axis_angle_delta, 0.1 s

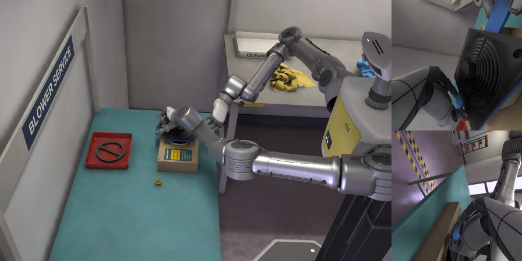R 543 -299 94, 64 2 -76, 2 100 4, 13, tips 15 30 134, 17 70 135, 7 48 67, -11 46 60. L 729 -304 94, 64 -4 -77, 1 100 -5, 13, tips 15 -30 134, 17 -70 135, 7 -48 68, -11 -46 61. Base. Camera 637 936 1162, -4 -76 -65, -100 0 6

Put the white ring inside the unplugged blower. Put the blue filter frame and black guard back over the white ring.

right position: 0.1 0.0 -0.3; gripper: 0.0; thumb: 0.2 2.0 -0.6; index: 0.3 -2.0 -0.7; middle: 0.0 0.0 0.0; ring: 0.0 0.0 0.0
left position: 0.1 0.0 -0.2; gripper: 0.0; thumb: 0.1 -2.1 -0.6; index: 0.3 2.0 -0.7; middle: 0.0 0.0 0.0; ring: 0.0 0.0 0.0
base: 0.0 0.0 0.0
